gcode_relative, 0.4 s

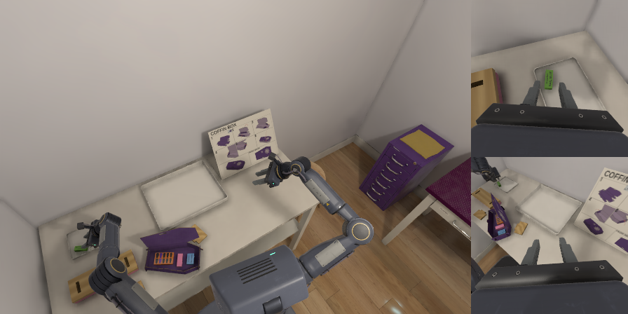R 471 -341 325, 54 48 -69, 67 -74 0, 40. L 690 438 80, 28 65 -71, 92 -39 0, 38. Base. Camera -94 131 1319, 55 -34 -76, -50 -87 3

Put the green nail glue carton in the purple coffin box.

T2 G91 G1 X7.3 Y17.3 Z-23.3 A0.0 B0.0 C0.5 S38.1
